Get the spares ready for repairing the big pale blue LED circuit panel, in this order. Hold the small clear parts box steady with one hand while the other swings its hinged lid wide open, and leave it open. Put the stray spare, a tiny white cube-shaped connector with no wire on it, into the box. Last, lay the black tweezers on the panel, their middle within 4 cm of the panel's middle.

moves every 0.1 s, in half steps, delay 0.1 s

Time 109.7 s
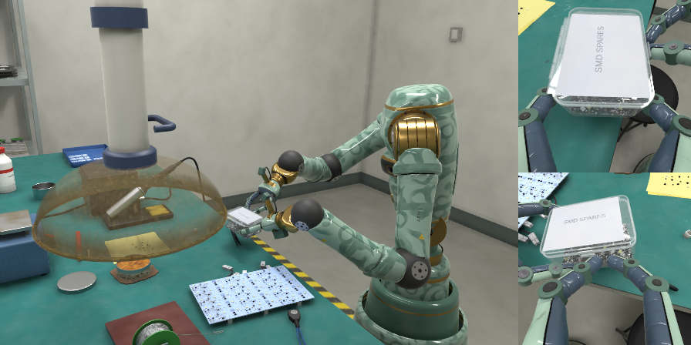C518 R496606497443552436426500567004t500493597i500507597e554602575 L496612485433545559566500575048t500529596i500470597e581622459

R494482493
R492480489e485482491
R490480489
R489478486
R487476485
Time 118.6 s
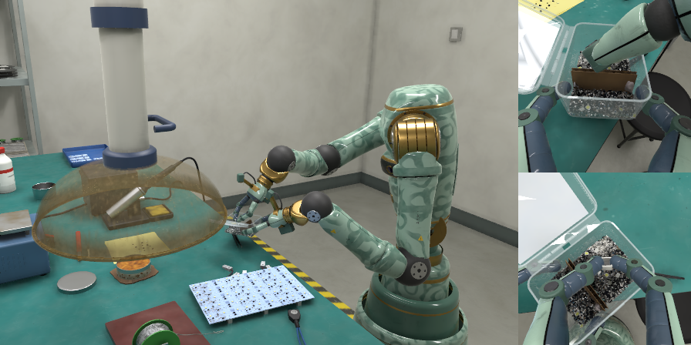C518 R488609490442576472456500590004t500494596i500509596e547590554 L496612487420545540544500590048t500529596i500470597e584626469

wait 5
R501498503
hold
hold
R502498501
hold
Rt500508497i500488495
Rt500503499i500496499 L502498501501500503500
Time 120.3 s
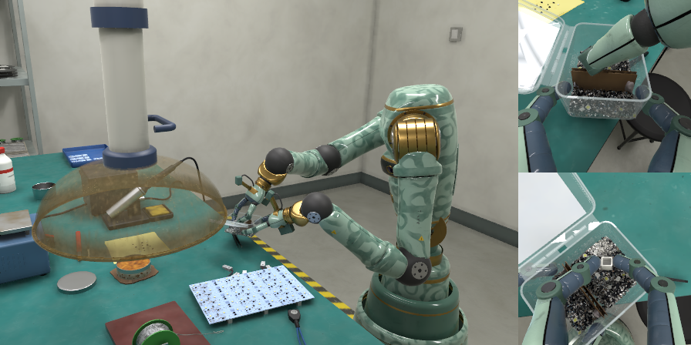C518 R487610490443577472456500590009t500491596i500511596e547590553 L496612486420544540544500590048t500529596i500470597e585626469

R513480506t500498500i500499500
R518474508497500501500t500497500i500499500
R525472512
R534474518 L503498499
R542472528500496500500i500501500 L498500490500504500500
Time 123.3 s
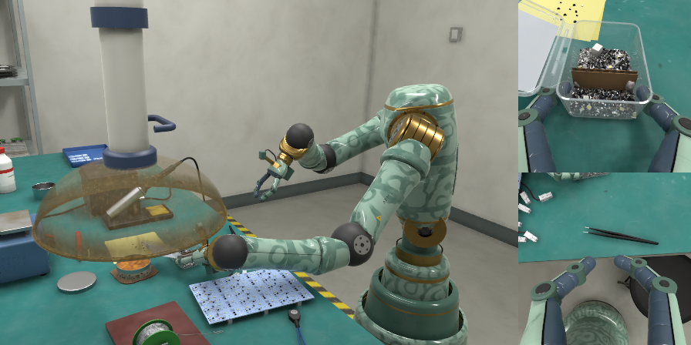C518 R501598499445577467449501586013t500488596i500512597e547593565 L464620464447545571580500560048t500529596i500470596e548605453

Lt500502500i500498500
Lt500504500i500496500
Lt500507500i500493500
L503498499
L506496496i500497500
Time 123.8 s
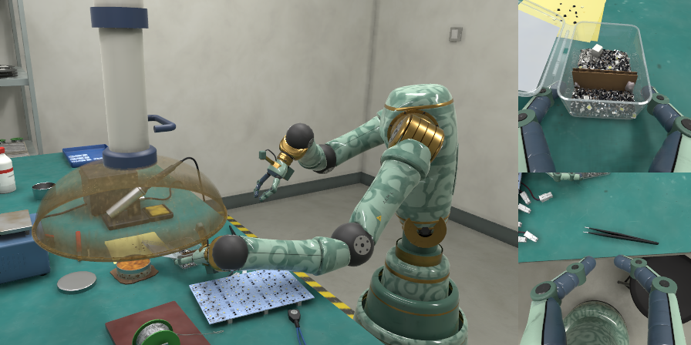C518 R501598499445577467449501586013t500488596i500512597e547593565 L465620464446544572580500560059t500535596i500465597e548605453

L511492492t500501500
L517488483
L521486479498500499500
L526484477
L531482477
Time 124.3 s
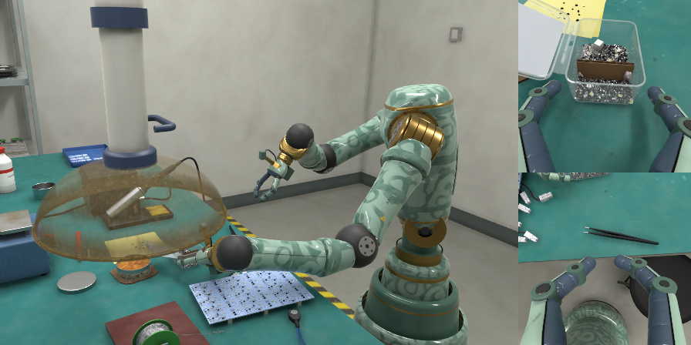C518 R501598499445577467449501586013t500488596i500512597e547593565 L467619461446545572580500560065t500538596i500462597e550605451

L528484482
L521486488
L511490494
hold
L504498502
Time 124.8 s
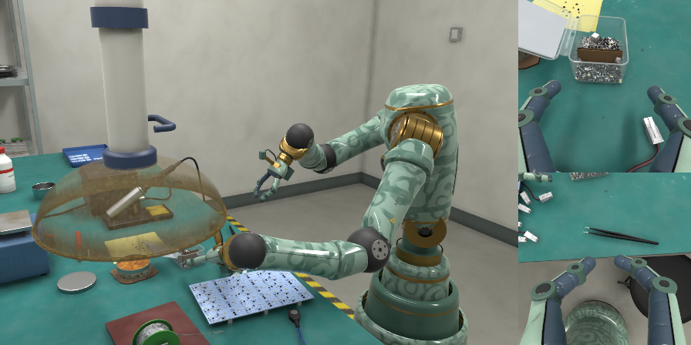C518 R501598499445577467449501586013t500488596i500512597e547593565 L473615456446545571580500560065t500538596i500462597e555605447

hold
hold
L514498513498504499500t500495501i500505500
L528498524496508498500t500487500i500512500
L549498543493514497500i500512500
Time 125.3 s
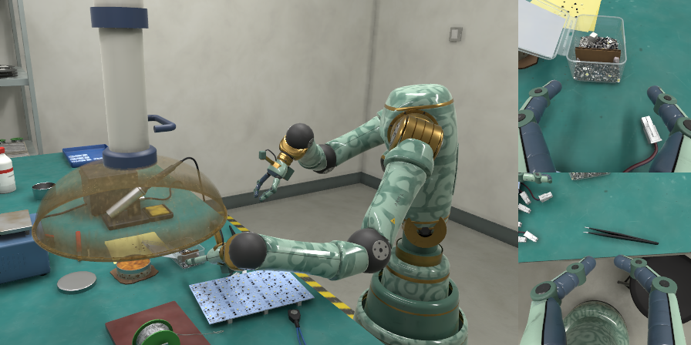C518 R501598499445577467449501586013t500488596i500512597e547593565 L474616457447546572581500559063t500537596i500463597e555606447

L562498556491518496500i500512500
L564498565491522496500t500497500i500512500
L556498570492522494500t500497500i500505500
L533498575490522493500t500496500i500505500e499510513
L509496579489522495500t500496500i500504500
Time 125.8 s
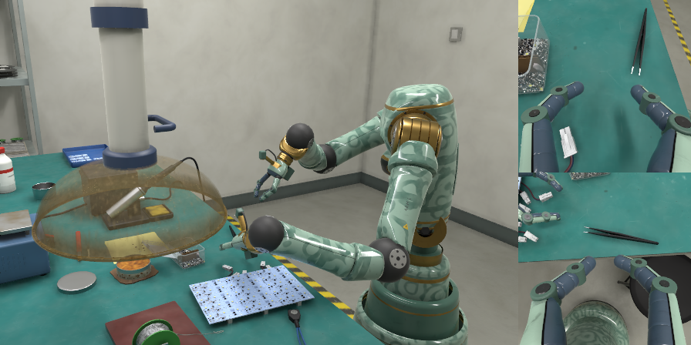C518 R501598499445577467449501586013t500488596i500512597e547593565 L488616472462553576589501545034t500525596i500480597e565611447

L493496581491522496500t500495500
L489496575491520496500t500495500i500502500
L491496558493514497500t500499500i500503499
L493496539495510497500t500494499i500511497
L497496521t500498500i500499500
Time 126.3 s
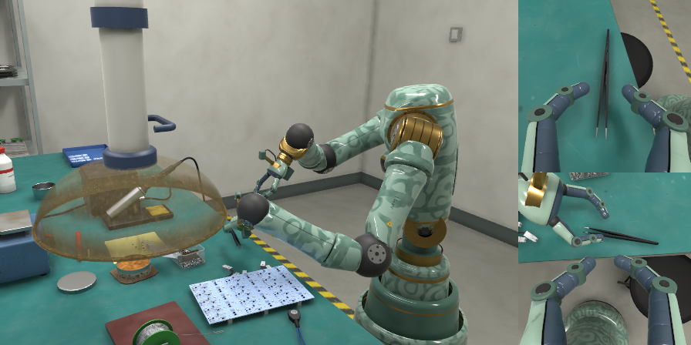C518 R501598499445577467449501586013t500488596i500512597e547593565 L487616491478561576596500528024t500518596i500484597e556610452

Li500497501
hold
hold
hold
hold
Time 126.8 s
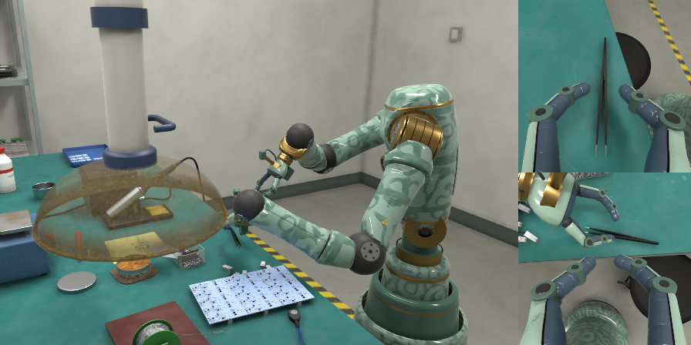C518 R501598499445577467449501586013t500488596i500512597e547593565 L487615493480562576597499526021t500516596i500484597e555610453

hold
hold
hold
hold
hold
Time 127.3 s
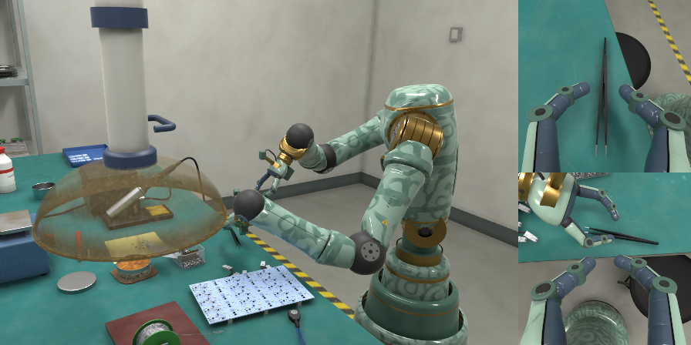C518 R501598499445577467449501586013t500488596i500512597e547593565 L487615493480562576597499526022t500516596i500484597e555610453

hold
L502504505
L500510509
L499518513499500502500
L498522514
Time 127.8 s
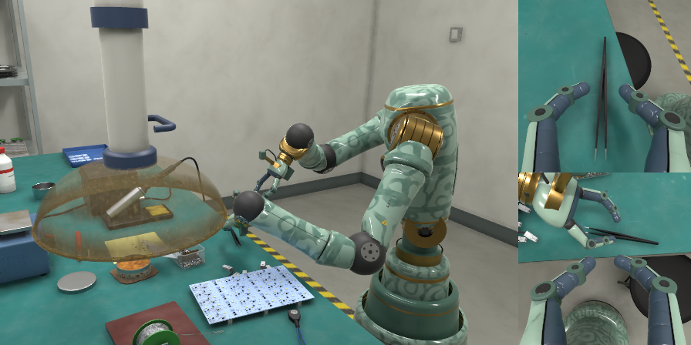C518 R501598499445577467449501586013t500488596i500512597e547593565 L487617494480562576597499526022t500516596i500484597e555610454

L499520513
L499516511
L500510509
L502506505
hold
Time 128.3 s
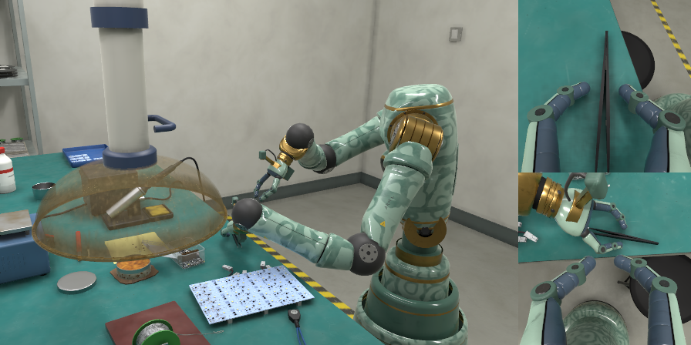C518 R501598499445577467449501586013t500488596i500512597e547593565 L486622497480562576597500526022t500516596i500484597e555612456

hold
L502498501
hold
hold
Lt500496500i500505500
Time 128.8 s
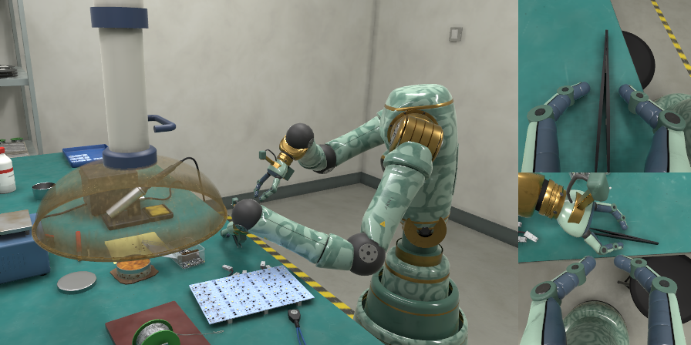C518 R501598499445577467449501586013t500488596i500512597e547593565 L486622497480562576597500526022t500516596i500484597e555612456

hold
Lt500496500i500506500
Lt500496500i500506499
Lt500496500i500506499
Lt500496500i500506500
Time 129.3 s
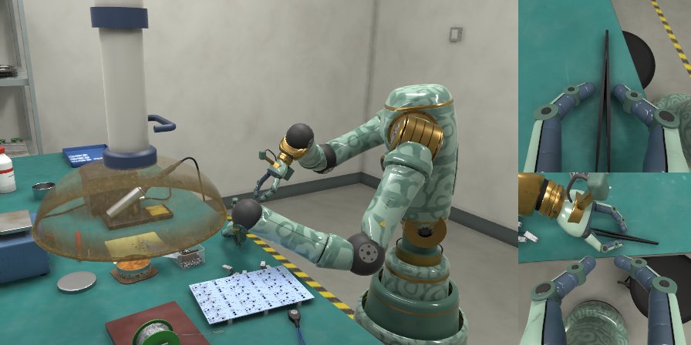C518 R501598499445577467449501586013t500488596i500512597e547593565 L486622497480562576597500526012t500511596i500489597e555612456

Lt500496500
Lt500495500i500505500
Lt500499500i500502499
Lt500496498i500509496
Lt500493495i500514492
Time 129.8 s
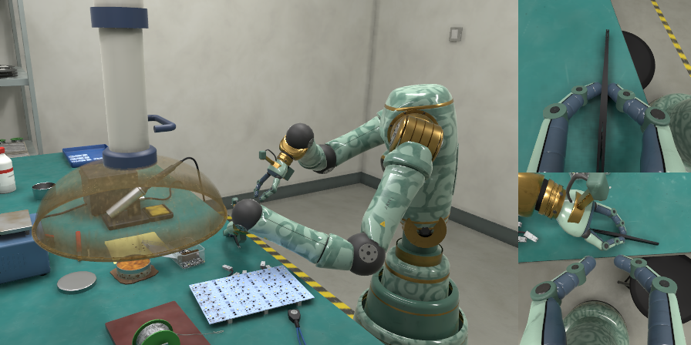C518 R501598499445577467449501586013t500488596i500512597e547593565 L486622497480562576597500526003t500507597i500493597e555612456

Lt500494497i500510495
L502496501t500497498i500505498
L503488499
L503478493i500504498
L507468479502496501500t500496499i500505498
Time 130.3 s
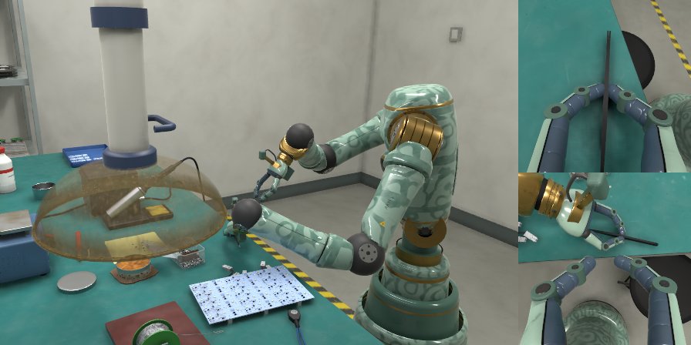C518 R501598499445577467449501586013t500488596i500512597e547593565 L486621497480562576597500526000t500507595i500496596e555612456

L511466461502488501500
L516472437500478500500
L519482416500470500500
L522486405500466500500
L524488401500464500500e549500475
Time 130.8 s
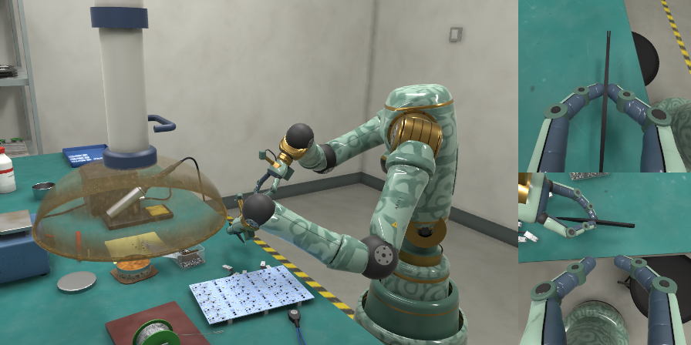C518 R501598499445577467449501586013t500488596i500512597e547593565 L488615483468561572592500540000t500506596i500495596e561610448

L523492398500464500500e547502480
L523496398500464500500e543500483
L522498400498464499500
L522500400498464499500
L522500402500464500500
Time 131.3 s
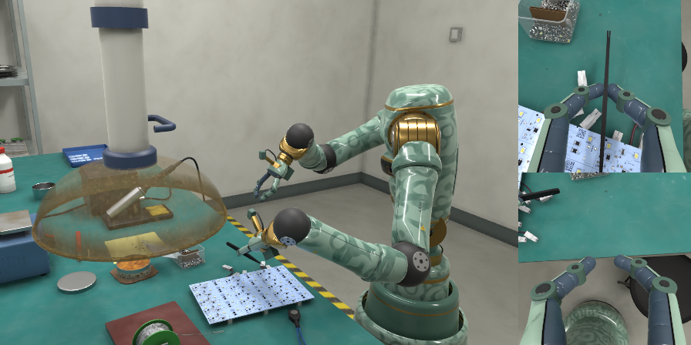C518 R501597499445577467449501586013t500488596i500512597e547593565 L493613456447562558573500568000t500506596i500495596e574610443

L520502410500466500500
L517508431500474500500
L513514453499484502500
L507518477499492502500
L503518495
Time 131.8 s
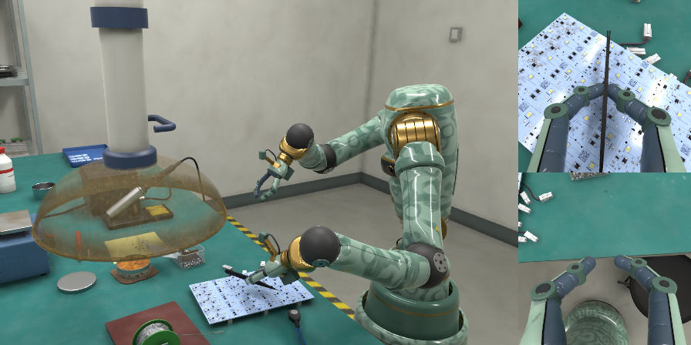C518 R501598499445577467449501586013t500488596i500512597e547593565 L497616434433561542553500585000t500506596i500495596e580610441

L501514503
L501508503
hold
hold
hold
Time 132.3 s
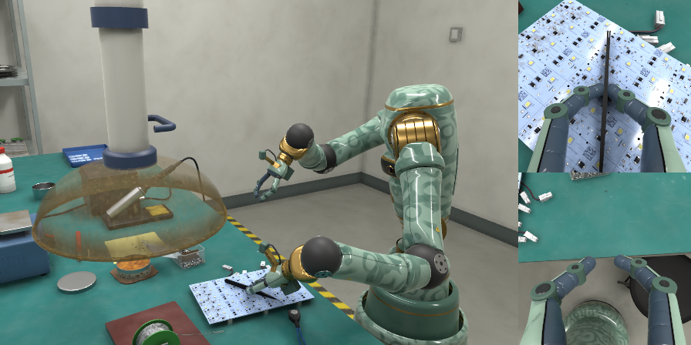C518 R501598499445577467449501586013t500488596i500512597e547593565 L497619433433561541552500585000t500506596i500495596e581611442

hold
Lt500498499i500502499
Lt500501500i500499500
Lt500503500i500497500
Lt500505500i500496500
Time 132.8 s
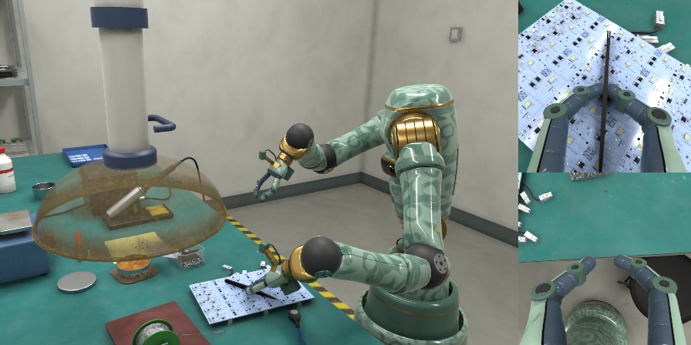C518 R501598499445577467449501586013t500488596i500512597e547593565 L497619433433561541552500585002t500507596i500495597e581611442

L504496502t500511500i500489500
L504488500t500509500
L507478499t500505500
L509462500i500497500
L510446502498500499500
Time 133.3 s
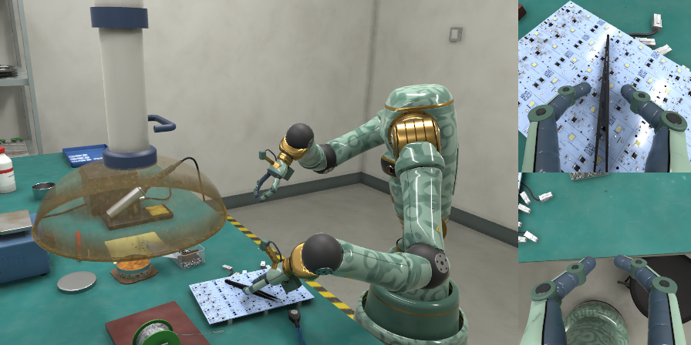C518 R501598499445577467449501586013t500488596i500512597e547593565 L498617433433561541552500585023t500518596i500484597e581610441

L509430504
L506420507
L503430508
L503450508
L502472505
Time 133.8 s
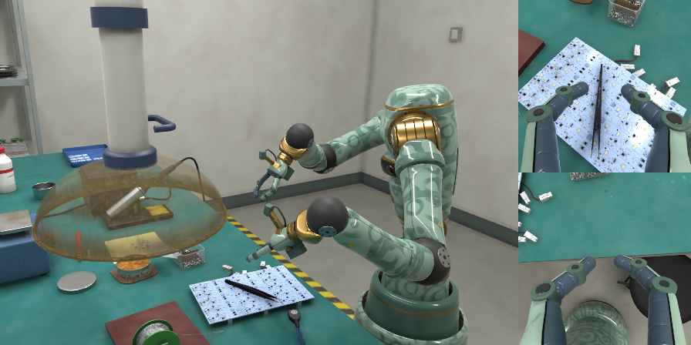C518 R501598499445577467449501586013t500488596i500512597e547593565 L499600434433562541552501585024t500518596i500483597e579605437

hold
hold
hold
hold
hold
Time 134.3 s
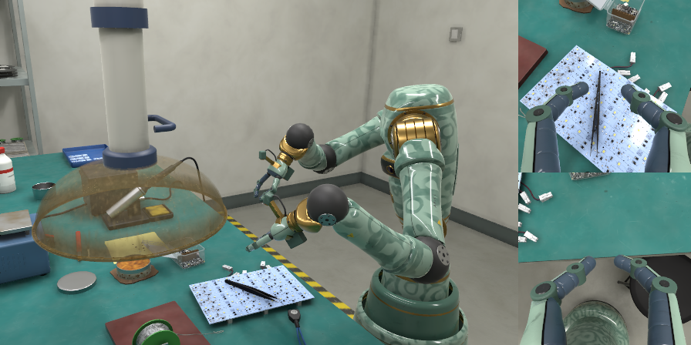C518 R501598499445577467449501586013t500488596i500512597e547593565 L499597434433562541552500585024t500518596i500483597e578604436

hold
hold
hold
hold
hold
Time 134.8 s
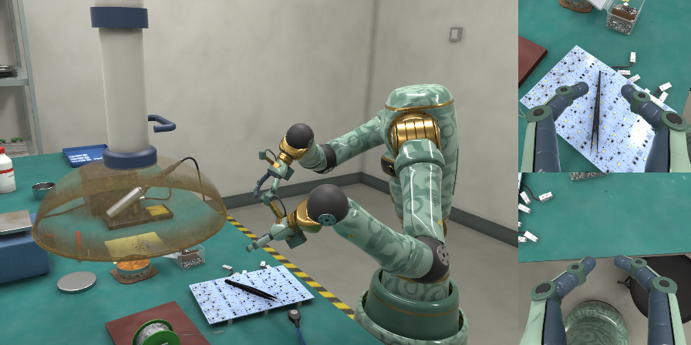C518 R501598499445577467449501586013t500488596i500512597e547593565 L499597434433562541552500585024t500518596i500483597e578604436

done
